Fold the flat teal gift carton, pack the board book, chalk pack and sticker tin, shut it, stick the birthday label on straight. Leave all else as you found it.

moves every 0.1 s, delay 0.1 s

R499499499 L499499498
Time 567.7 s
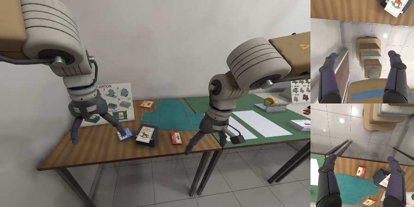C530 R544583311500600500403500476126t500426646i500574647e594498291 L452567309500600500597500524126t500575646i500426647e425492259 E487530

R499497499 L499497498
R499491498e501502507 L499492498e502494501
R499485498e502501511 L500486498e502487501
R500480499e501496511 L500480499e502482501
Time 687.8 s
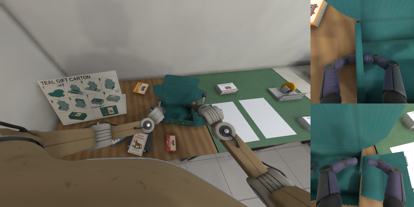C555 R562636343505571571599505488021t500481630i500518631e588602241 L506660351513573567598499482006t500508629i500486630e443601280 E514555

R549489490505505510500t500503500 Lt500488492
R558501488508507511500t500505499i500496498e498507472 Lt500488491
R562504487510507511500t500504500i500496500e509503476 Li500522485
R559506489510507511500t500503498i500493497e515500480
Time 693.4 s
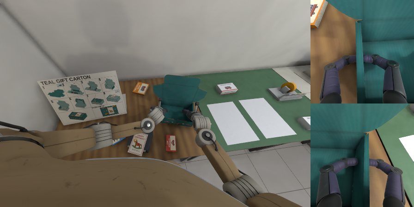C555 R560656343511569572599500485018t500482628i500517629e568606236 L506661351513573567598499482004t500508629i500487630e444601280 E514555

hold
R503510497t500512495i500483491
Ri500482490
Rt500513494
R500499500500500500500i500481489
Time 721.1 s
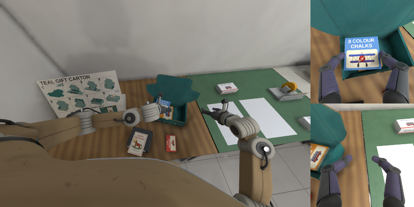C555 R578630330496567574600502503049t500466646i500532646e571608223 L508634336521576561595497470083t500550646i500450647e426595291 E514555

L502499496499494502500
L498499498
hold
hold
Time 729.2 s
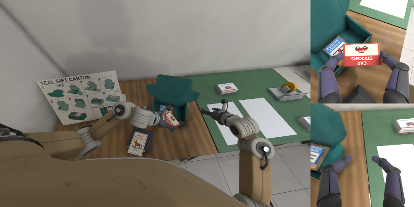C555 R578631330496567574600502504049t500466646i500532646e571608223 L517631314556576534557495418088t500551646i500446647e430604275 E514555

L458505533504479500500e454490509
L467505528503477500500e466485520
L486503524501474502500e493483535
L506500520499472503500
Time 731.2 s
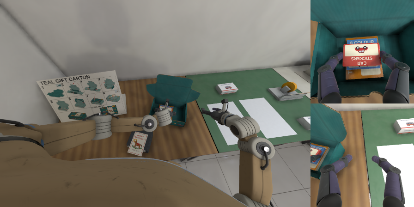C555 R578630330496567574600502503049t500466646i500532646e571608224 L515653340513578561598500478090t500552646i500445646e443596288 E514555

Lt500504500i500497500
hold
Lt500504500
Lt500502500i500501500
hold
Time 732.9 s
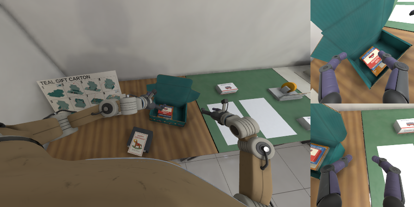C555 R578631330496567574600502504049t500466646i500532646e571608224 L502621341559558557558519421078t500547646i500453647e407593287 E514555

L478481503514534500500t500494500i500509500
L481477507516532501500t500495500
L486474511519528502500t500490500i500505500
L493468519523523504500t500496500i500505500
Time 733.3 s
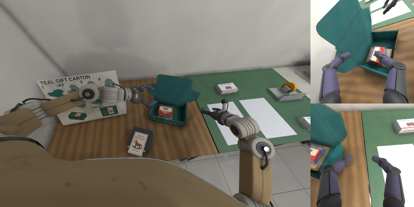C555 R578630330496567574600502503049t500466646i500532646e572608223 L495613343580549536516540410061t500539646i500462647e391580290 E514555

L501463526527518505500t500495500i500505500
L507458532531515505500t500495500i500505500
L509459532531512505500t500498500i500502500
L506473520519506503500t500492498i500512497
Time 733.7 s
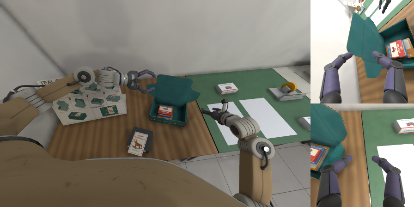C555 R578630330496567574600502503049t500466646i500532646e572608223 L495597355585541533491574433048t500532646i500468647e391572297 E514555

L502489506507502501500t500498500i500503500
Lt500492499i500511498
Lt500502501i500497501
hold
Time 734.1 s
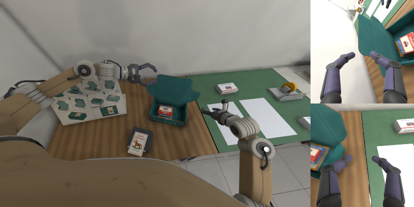C555 R578630330496567574600502503049t500466646i500532646e571608223 L496593359586539535487581442034t500526645i500476646e393569300 E514555

hold
L501499499
L502499498
hold
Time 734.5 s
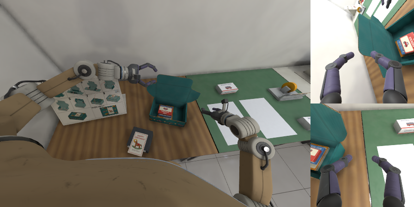C555 R578630330496567574600502503049t500466646i500532646e571608223 L496593359585539535487581442042t500530646i500472646e393570300 E514555

hold
hold
L510502502t500497499i500503499
L520506506501500499500t500492498i500510498
L523508506503500499500t500496499i500505499
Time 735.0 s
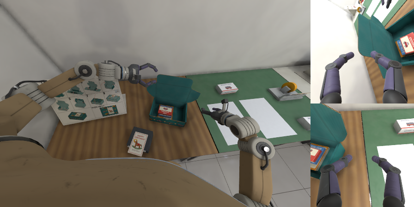C555 R578630330496567574600502503049t500466646i500532646e572608223 L498593359586538535487581442041t500529646i500472646e394570301 E514555

L519508504503500499500t500489497i500515496
L512506500504499499500t500499500i500502500
L506504497505499499500t500491498i500513497
L503504495506500499500t500503502i500497502
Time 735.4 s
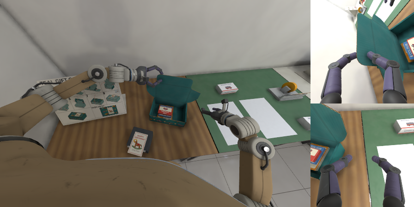C555 R578630330496567574600502503049t500466646i500532646e571608223 L505597361586535536489583446020t500520644i500483644e401574302 E514555

L503505495506500498500t500494499i500509498e499506495
L502504494508500498500t500487495i500520491
L501502493511500498500t500482492i500527487
L500501493513500497500t500483492i500525487
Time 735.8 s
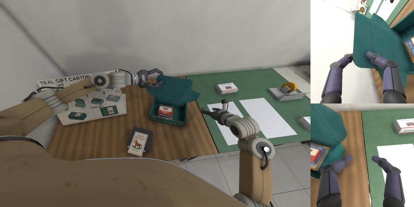C555 R578630330496567574600502503049t500466646i500532646e571608223 L507599360587530539490588454014t500517644i500487644e400577300 E514555

L499502492514500497500t500482492i500525486
L498503491515499496500
L498504490517499496500t500480491i500527485
L498506490517500496500i500528484
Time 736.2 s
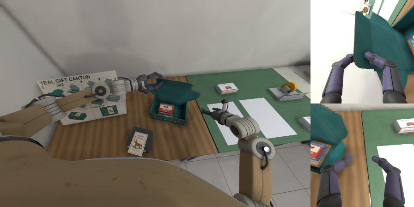C555 R578630330496567574600502503049t500466646i500532646e571608223 L506600357588519544494596471006t500513643i500490643e398582294 E514555

L498508490515500497500
L498512490512499497500
L498513491509499498500t500483492i500529483
L499510494506500499500
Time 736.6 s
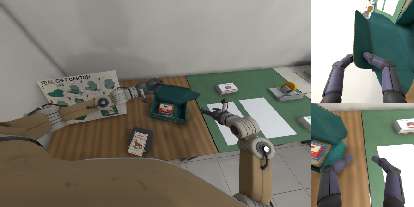C555 R578630330496567574600502503049t500466646i500532646e571608224 L506603353588505547498600492002t500509642i500491643e398587288 E514555

Lt500486494i500531482
hold
L500503499
hold
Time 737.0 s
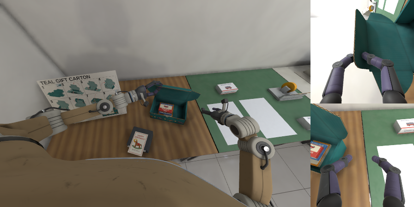C555 R578630330496567574600502503049t500466646i500532646e572608224 L505605352588502547500600497000t500507642i500491643e399589287 E514555

L500502499
hold
L500503498501500500500
L499508496510501498500
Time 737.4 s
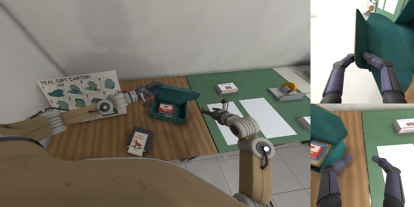C555 R578630330496567574600502503049t500466646i500532646e571608224 L505605352588501547500600498000t500507642i500492644e399589287 E514555

L499514493517502496500
L499517494515501497500
L500517498510500498500t500486492i500530481
L501517502507500499500t500484491i500531480
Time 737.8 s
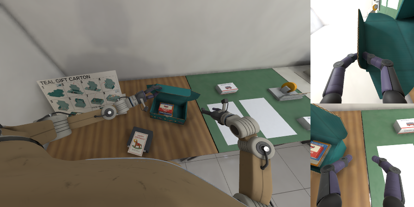C555 R578630330496567574600502503049t500466646i500532646e571608224 L505610350589488545504598517000t500507643i500493643e403593284 E514555

L501517504506500499500i500530481
L502516506506500499500
L502514507505500499500t500483491
L501510504i500529482
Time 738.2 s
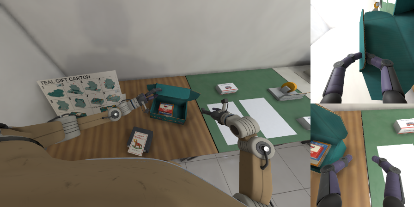C555 R578630330496567574600502503049t500466646i500532646e571608224 L505615353588481543507596528000t500508643i500493643e410596285 E514555

L501507501
hold
hold
L501507503503500500500
L502508506507500499500
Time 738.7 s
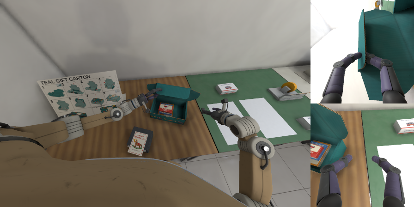C555 R578630330496567574600502503049t500466646i500532646e572608224 L506616354588479543508595530000t500507644i500492644e413596285 E514555

L502507504504500500500
Lt500488493i500525486
L499502498t500496498i500509496
L498499498t500501500i500499500
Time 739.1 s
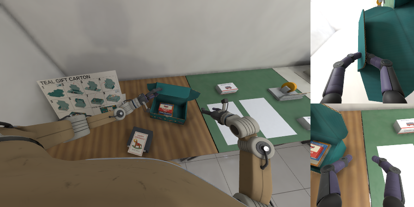C555 R578630330496567574600502503049t500466646i500532646e572608224 L506617355588474541510592538000t500507644i500492644e418597286 E514555

L497496499t500503500i500497500
L497493499t500501500i500501500
L497492498t500503500i500501499
L493491498t500507501i500498499
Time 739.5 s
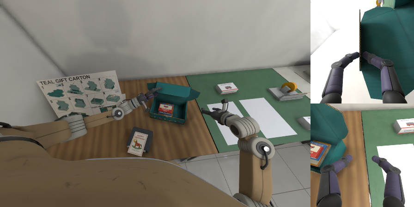C555 R578630330496567574600502503049t500466646i500532646e571608224 L505615355588475541509593537007t500509644i500486646e415596286 E514555

L478487497t500514502i500490500
L462484497t500509502i500492500
R498497500 L459484497495498497500t500512501i500486500
R496496501 L466489498488496494500i500490500
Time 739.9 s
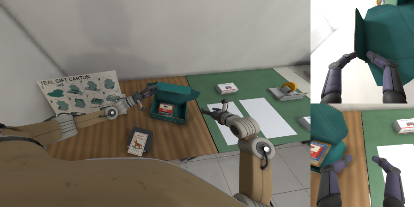C555 R578630330496567574600502504049t500466646i500532646e571608223 L496611354588476542508593536025t500520645i500478646e405594284 E514555

R495495502500499499500 L481496499480493490500t500508500i500494500e487502483
R494494504 L493502500473490487500
R493493504 L499505500470489486500
R492492504 L499506499469488486500t500502500
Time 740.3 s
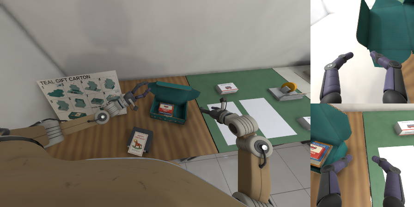C555 R576629331496567574600501504049t500466646i500532646e571608225 L487609354580479556518598510043t500529646i500470646e398594276 E514555

R492492504500499499500 L498505499470488486500
R493493504 L498504500471488487500
R493493504 L498504501470489487500t500501500
R492493504500499500500 L498505501469489486500t500501500i500499500
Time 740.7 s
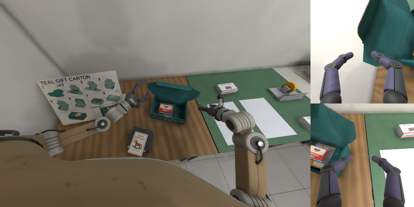C555 R572626333496567574600500505049t500466646i500532646e571608227 L485612355566494575540588473045t500531646i500470646e399598267 E514555

R492493504 L498505501470488487500
R492493504500499499500 L498504501469488487500t500501500e507504499
R493493504 L498503501470489487500t500501500e506502505
R492492505 L498504502469489487500t500502500i500498500
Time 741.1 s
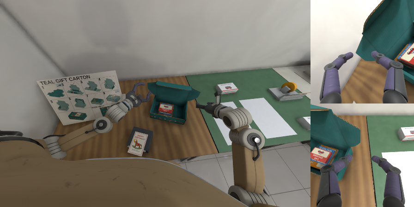C555 R569624336495567574600500506049t500466646i500532646e571607230 L484616356553518583562558447046t500532646i500469646e401601264 E514555

R492492504 L498505502469489487500
R492493504499499499500 L497505502469488487500
R492493504 L497504503469488486500
R493494504 L497503503472490488500
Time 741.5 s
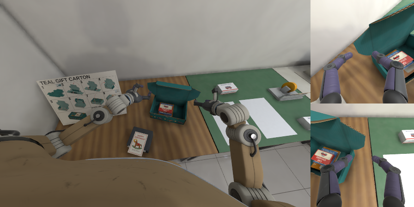C555 R565621338495568573600499507049t500466646i500532646e572607233 L483619357546545577580517442049t500533646i500468646e404601269 E514555

R496495502 L497502501482494493500
L499500499492498498500
hold
R500499498 L501499499500500500500
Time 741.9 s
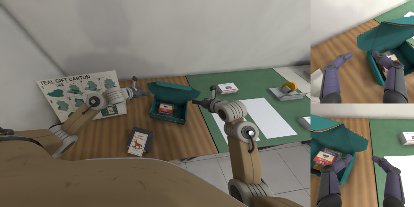C555 R563619339496568573600499507049t500466646i500532646e572606235 L481620358545559567586492449050t500533646i500467646e407600274 E514555

hold
hold
R500498512503493494500t500498500i500503500 L507495509506506508500t500503500i500497500
R500496524505487489500t500497500i500504500 L513491520513512516500t500504500i500495500
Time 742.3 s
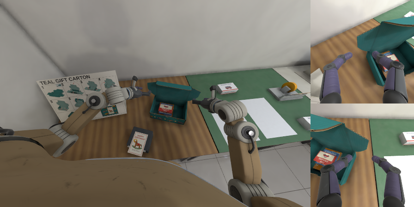C555 R563619339495568573600499508049t500466646i500532646e572606235 L482620358545559567586492449050t500533646i500467646e407600275 E514555

R500496528505486489500t500497500 L516491524514514518500
R498496526505488491500t500498500i500503500e513490520 L517492521512511515500e508488525
R489499518503497500500 L520496510505502503500
R481502511501506509500t500500501i500500501 L522500501497494492500t500499500i500501500
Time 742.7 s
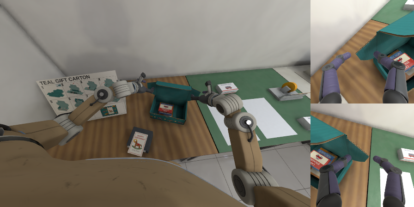C555 R562619350492564576595483525056t500463646i500536646e577603243 L488618367544557570574521437058t500537646i500463646e411595285 E514555

R482503504499514514500i500499500 L517503495492487486500t500496500i500506500
R488504499497518516500t500501500i500499500 L510504493490482485500t500498500i500503500
R494504495496520516500t500506499i500492499 L505504492489479485500t500493499i500510499
R496503494496522516500t500511497i500484497 L503503492489478486500t500487497i500519496e516505495
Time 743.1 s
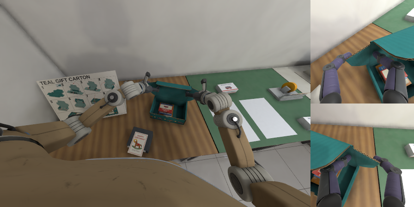C555 R556621353493564576600501508056t500464647i500536647e573602245 L495619367541557572586503449052t500534646i500466646e419599283 E514555

R496503493496523516500t500517496i500474494 L502503492490476486500t500483496i500524494
R495502493496523516500t500519495i500471491 L503503492491476486500t500488497i500519495
R494502494496524515500t500509498i500483495 L504502491492475486500t500493500i500513498
R493501494497523515500t500507499i500489497e502492515 L504501491492476486500i500505500
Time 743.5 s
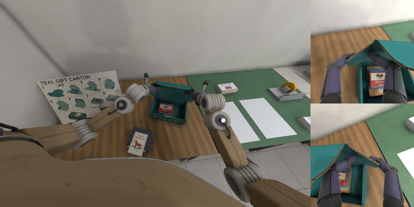C555 R555622351502568573594524475021t500480642i500518643e571602246 L495621365529560574596477481021t500519642i500482642e426601281 E514555

R492500494499520515500t500500502i500498501 L504501491493480486500t500502502i500500502
R492501494502515513500t500495503i500505503 L505502491495485486500t500506503i500495503e511500501
R492502494503510511500t500490504i500511505 L505503491497490488500t500509503i500491503
R493502495503506508500t500492503i500508504 L504503493498494491500t500506503i500495502
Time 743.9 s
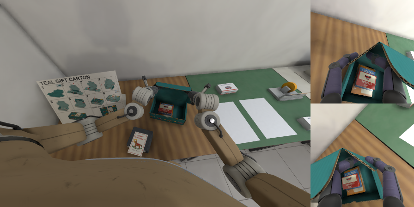C555 R552623349507570571576542450015t500483643i500515643e570601248 L496622361521563575589457511020t500518644i500482645e431600284 E514555

R494501495503503505500t500494503i500506503 L504502494t500505502i500497501
R495501496503500503500t500497501i500501500 L504501494499500497500t500502501
R495501496502499502500t500507498i500487496 L503501494500502499500t500493498i500512497
R495502496502497500500t500516494i500475490 L503502494501503501500t500485494i500524491
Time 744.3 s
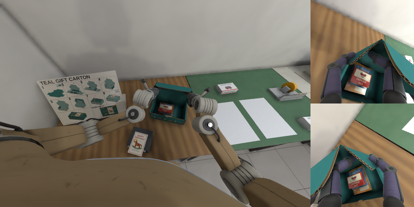C555 R550624347505568573569551448031t500477646i500525647e567603245 L498624359522562575585449517031t500523646i500475647e432601281 E514555

R495501497502491493500t500521491i500467485 L503501495503507506500t500479491i500532485
R496500497502485486500t500512495i500477490 L502500496505512512500t500488495i500522490
R496498498502482481500t500509497i500482492 L502499496506516516500t500492498i500516493
R497499498502481480500t500510496i500481491 L502499497507518518500t500491497i500519492
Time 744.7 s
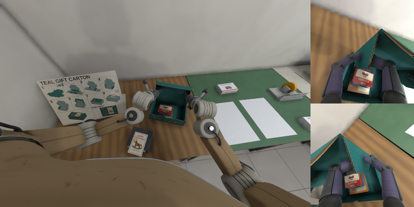C555 R548625346503566575579545458001t500491641i500509642e569604242 L499625358524562575590457506001t500508641i500491641e430601281 E514555

R497499498501480479500t500511496i500481491 L502500497507518518500t500490496i500520491e488494510
R497499497501480480500t500511495i500480490 L502500496507517517500t500489495i500521490
R497499497501480480500t500511495i500479490 L502499496507517517500t500488495
R497499498502483483500t500511495e516496502 L503499496506515515500i500521490
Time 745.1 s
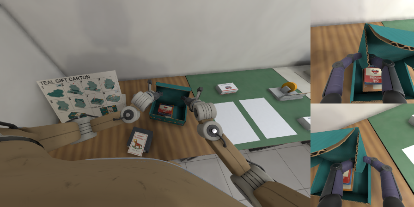C555 R548626346501564577597517484000t500493642i500508642e577603243 L499626357527561574596483479000t500507642i500492642e424598285 E514555

R496498498501488489500i500478489 L502499497504510510500i500522489
R497498499501494495500i500477488 L503499497502505505500i500523488
R497498500501497498500
hold
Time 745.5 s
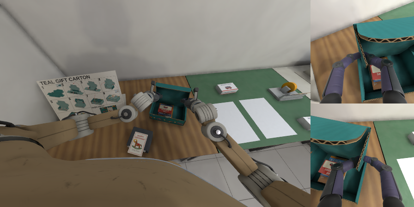C555 R548626345500563578600500500000t500494642i500509643e582602243 L499626356527562574594500465000t500506642i500491643e422597288 E514555

hold
R495502494505499501500 L499502493504503498500
R495507489510498501500 L496506489507504496500
R494510486512497500500 L496509486509504495500
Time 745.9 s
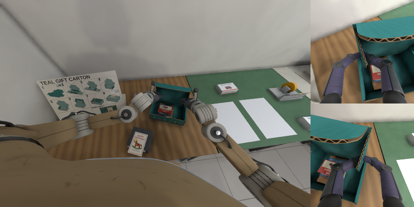C555 R547627345499561579600500501000t500494642i500509643e583602242 L499626356529560575593501464000t500506642i500491643e421596287 E514555

R494511486512497500500 L497510486510504495500
R495513487512497501500 L497512487510504495500
R495514489512496501500 L498513488510504495500e493504490
R496515489512496501500 L498514489510504496500
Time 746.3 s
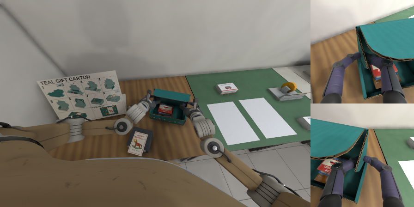C555 R546630340497546589600500504000t500493642i500509643e587604234 L497630351536547580591500459000t500506642i500491643e415598284 E514555

R496515490511497501500 L498514490509504496500
R497516491511497501500 L497515491509504495500
R498516492511497501500 L497515492509504495500
R498510495507497500500 L499509495
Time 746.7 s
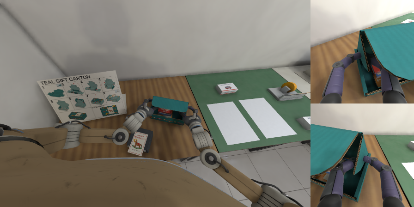C555 R546636336493530595600500508000t500493643i500508643e587605228 L496636348543533584589500455000t500506643i500492643e413600279 E514555

L500503497501501498500
hold
hold
R498500498
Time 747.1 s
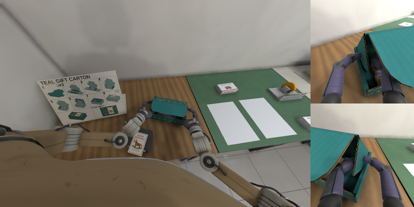C555 R546638335491524597600499510000t500493643i500508643e586606226 L495638346545527585588500453000t500507643i500492643e413600277 E514555

Rt500509495i500483492
R498499497t500503499i500494498
Rt500499500i500501500
R498499497500500501500t500497500i500503500
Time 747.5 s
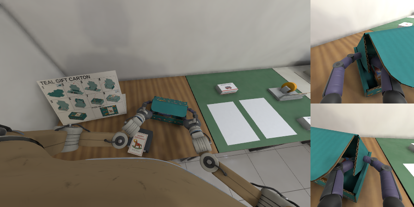C555 R546638334491524597600499510000t500493643i500508643e587606226 L495638346545527585588500453000t500507643i500492643e413600277 E514555

R498499493t500500499i500500499
R494500474t500498500i500500499e503501486
R491500455499500500500t500497500i500501499 Lt500487493i500521489
R492497449495501500500
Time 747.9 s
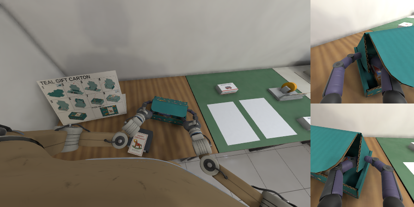C555 R545638330490524597600500510005t500491643i500512644e587606223 L495638346545527585588500453000t500507643i500492643e413600277 E514555

R496493456491502499500t500501500i500498499
R503486468483503498500t500499501i500499501 L501500499500500500500t500485492i500522488
R508478480478503498500t500495503i500503503
R507472489484499500500t500498501i500500501e506498503
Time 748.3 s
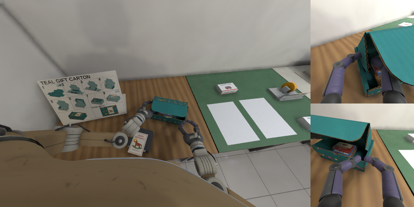C555 R543636312493538592600500508006t500489643i500512643e589605211 L495638346545527585588500453000t500507643i500492643e413600277 E514555

R505469495495495501500t500496502i500504502e516495506
R504465501507492501500i500502501e529489504
R502462506515490502500e538484504
R500464510516490504500i500501501
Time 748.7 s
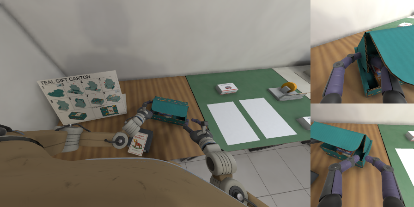C555 R545623309488547588599500514014t500484645i500515646e596603212 L495638346545527585588500453000t500506643i500492643e413600277 E514555

R498469516511492504500
R496481529499498504500
R493494540487504505500
R492499542482507504500
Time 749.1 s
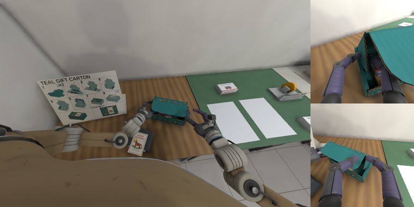C555 R544611317477535591597504523016t500484646i500516647e605599220 L495638346545527585588500453000t500506643i500492643e413601277 E514555

R493500539481507503500e480499549
R494500538481508503500e453509537
R497503543478510503500e420512539
R495508544475510504500
